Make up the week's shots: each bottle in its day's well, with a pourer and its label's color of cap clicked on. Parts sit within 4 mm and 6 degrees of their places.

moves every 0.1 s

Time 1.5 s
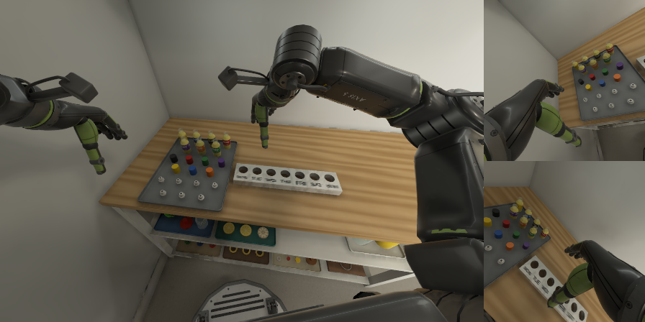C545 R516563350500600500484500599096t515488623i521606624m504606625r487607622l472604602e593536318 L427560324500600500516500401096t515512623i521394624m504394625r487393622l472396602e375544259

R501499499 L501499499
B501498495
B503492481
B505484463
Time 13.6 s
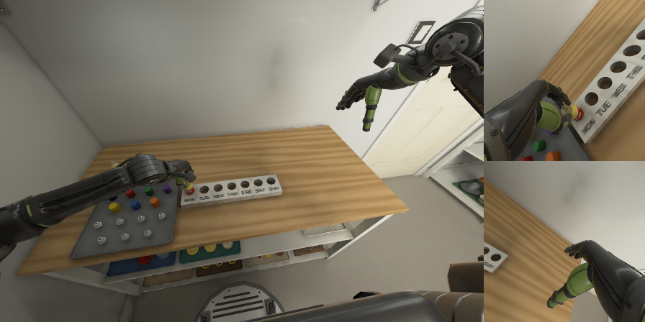C545 R583557360501600500484500599096t515488623i521606624m504606625r487607622l472604602e627545284 L450618346497600504486503401015t515469624i524438625m506439625r490457556l478458551e386571275

L499495499t500504500i500496500m500496500
L499485499t501505500i500493500m500492500r500501502l500501501
L497475500t500505500i500493500r500503503l500501504
L487472506i500496500r500501505l500501503
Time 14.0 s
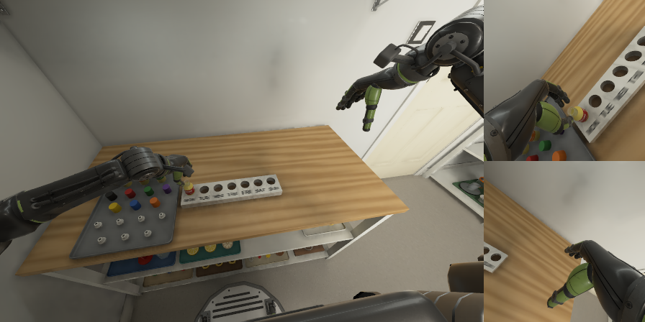C545 R583557360501600500484500599096t515488623i521606624m504606625r487607622l472604602e627545284 L450613346497600504486503401026t515474624i524432625m506432625r490458557l478459552e385569275

L475475512499501500500m501499500r500501503l501501505
L464487518499501499500r500499505l500500503e491487491
L458499521499501499500r500501505l500500503
L456504522499501499500r500501505l500500502
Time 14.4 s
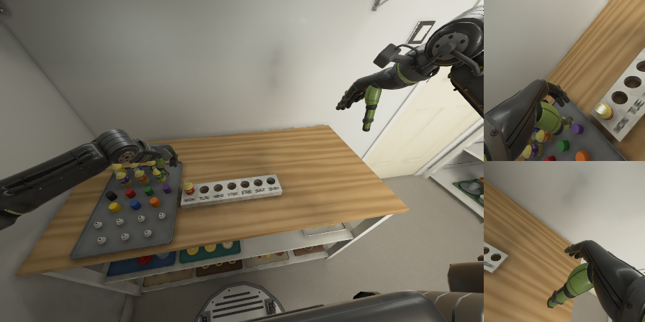C545 R583557360501600500484500599096t515488623i521606624m504606625r487607622l472604602e627545284 L433607355498600502484502401029t515475624i524431625m507431625r490459564l478460557e382564272

L457504522499502499500
L459505521499502499500
L462504519499501499500l501500501
L469503515
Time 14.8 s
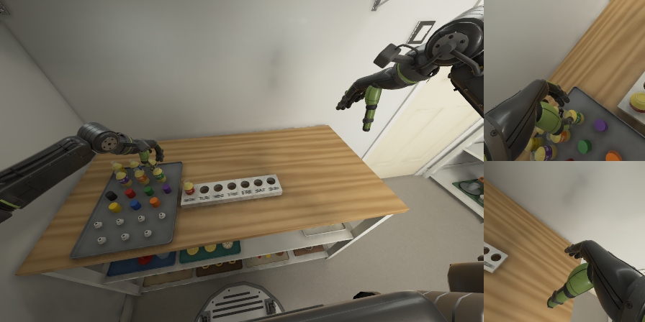C545 R583557360501600500484500599096t515488623i521606624m504606625r487607622l472604602e628545284 L416609364500600500482500402029t515475624i524431625m507431625r490460566l479460559e381564271

L478501511
L489501505500500500500l500501501
hold
L500499499
hold
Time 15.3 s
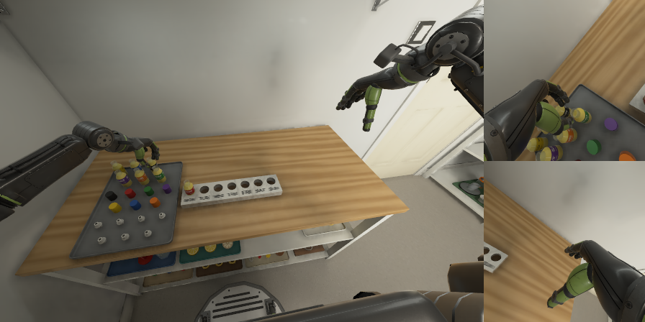C545 R583557360501600500484500599096t515488623i521606624m504606625r487607622l472604602e628545284 L412610366500600500482500402029t515475624i524431625m507431625r490460566l479461560e382564271

L499500499
L500507498
L500514498
L500515498
